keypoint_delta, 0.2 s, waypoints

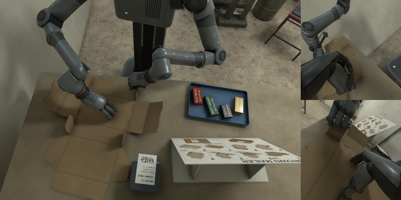R -188 905 383, 4 100 -2, 91 -4 -41, 96, tips 17 -14 121, 29 107 123, 6 107 124, -18 107 121. L -24 868 486, -2 100 0, 99 2 -13, 0, tips 18 -31 108, 24 -53 109, 6 -44 75, -13 -40 67. Base. Camera 921, 4 90 43, 100 -5 0

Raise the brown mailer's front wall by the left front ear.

R498512499508499501496500505t501508503i500500500m500500501r500500500 L498501496497500501506500499t501492495i500506495m500500497r500500498 B500500500
